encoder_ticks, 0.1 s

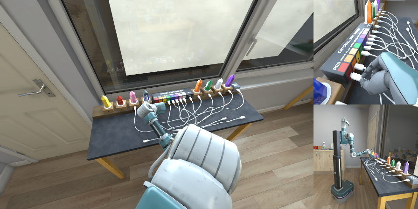R joints -2 12 25 102 -36 -87 121, 379 -533 62, 44 -43 -79, -70 -71 0, 0, tips 15 38 123, 16 54 125, 6 44 73, -10 40 66, -21 39 59. Torso joints 775. Base. Head -58 48. Camera 92 -70 695, 36 -56 -74, -84 -54 0
2028,2185,2329,3208,1637,1055,3420,0,15,38,123,16,54,125,6,44,73,-10,40,66,-21,39,59,775,0,0,2048,1393,2595

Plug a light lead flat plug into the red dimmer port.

2039,2190,2328,3193,1637,1060,3420,0,15,40,123,16,51,124,6,44,74,-10,40,66,-21,39,60,775,0,0,2048,1393,2595
